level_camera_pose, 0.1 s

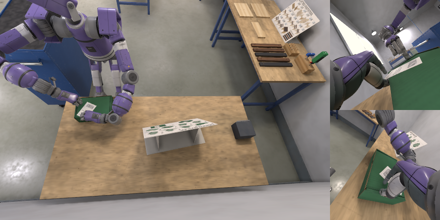R -522 939 498, 5 100 -1, 99 -5 -12, 8, tips 15 30 124, 16 63 126, 6 44 74, -10 40 66. L -460 948 398, -74 67 5, 67 75 -5, 9, tips 15 -29 124, 16 -63 125, 6 -44 74, -10 -40 66. Base. Camera 1039, 7 89 45, 100 -8 0
R369735375505600499599495488008t500500500i500500500m500500500r500500500 L385737350426567505567575495009t500500500i500500500m500500500r500500500 B500500500

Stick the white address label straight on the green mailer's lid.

R369736375505600500599495488009t499499500i500501500m500500499r500499500 L385737349426567505566575495009i499500500
